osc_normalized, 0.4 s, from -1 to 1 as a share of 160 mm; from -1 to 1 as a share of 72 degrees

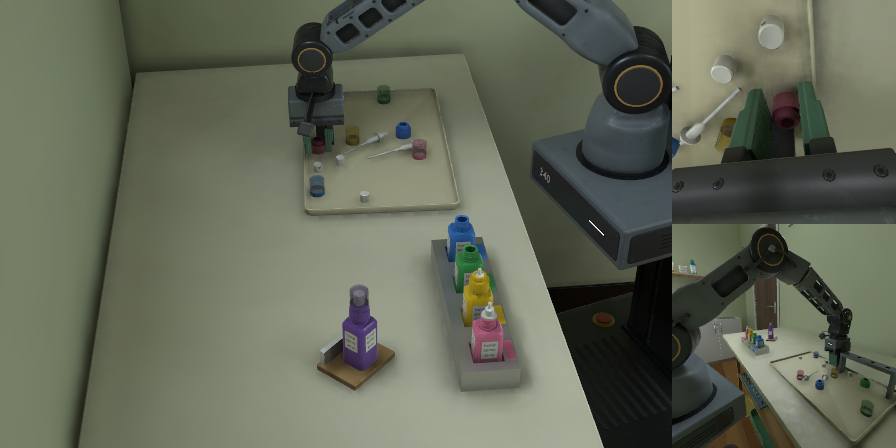R 533 -246 33, -2 -5 -100, 95 -33 -1, 25. Base. Camera 1086 1373 1082, -27 -76 -58, -93 36 -3

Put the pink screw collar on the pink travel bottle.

[0.000, 0.001, 0.003, 0.000, -0.003, 0.004, 1.00, 0.000, 0.000, 0.000]
